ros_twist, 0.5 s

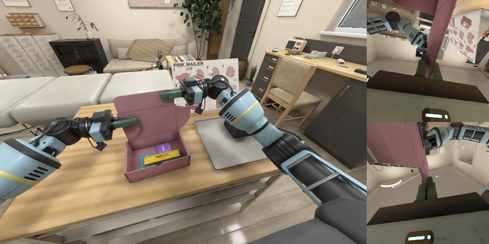R 594 -45 256, -7 100 2, -100 -7 0, 2. L 583 71 178, 7 -100 -1, 100 7 2, 10. Base. Head -14 41. Camera 210 -20 457, 74 -18 -65, -24 -97 0

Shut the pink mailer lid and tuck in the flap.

right_twist: {linear: {x: -0.001, y: 0.000, z: 0.000}, angular: {x: -0.01, y: 0.01, z: 0.00}}
right_gripper: {position: 0.024}
left_twist: {linear: {x: 0.000, y: 0.000, z: 0.000}, angular: {x: 0.00, y: 0.00, z: 0.00}}
left_gripper: {position: 0.000}
cmd_vel: {linear: {x: 0.000, y: 0.000}, angular: {z: 0.000}}
head: {pan: 0.00, tilt: 0.00}
